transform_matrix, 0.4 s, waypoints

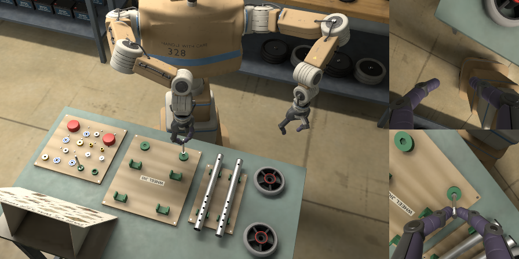R 408 -54 118, 0 0 -100, -41 91 0, 3, tips 0 -9 146, 0 10 147. L 371 384 100, 0 0 -100, 17 -99 0, 45, tips 0 31 146, 0 -30 146. Base. Camera 1251 -82 1344, -59 5 -81, 7 100 1
right matrix: -0.913 -0.408 0.002 0.408 -0.408 0.913 0.001 -0.054 -0.002 0.001 -1.000 0.118; gripper: 0.003; thumb: 0.000 -0.009 0.146; index: 0.000 0.010 0.147
left matrix: 0.985 0.170 0.004 0.371 0.170 -0.985 -0.004 0.384 0.003 0.005 -1.000 0.100; gripper: 0.045; thumb: 0.000 0.031 0.146; index: 0.000 -0.030 0.146
base: 0.000 0.000 0.000

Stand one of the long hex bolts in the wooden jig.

right matrix: -0.909 -0.416 0.000 0.410 -0.416 0.909 0.000 -0.055 -0.001 0.000 -1.000 0.100; gripper: 0.000; thumb: 0.000 -0.004 0.144; index: 0.000 0.003 0.144
left matrix: 0.985 0.170 0.003 0.372 0.170 -0.985 -0.004 0.384 0.003 0.004 -1.000 0.100; thumb: 0.000 0.032 0.146; index: 0.000 -0.031 0.147
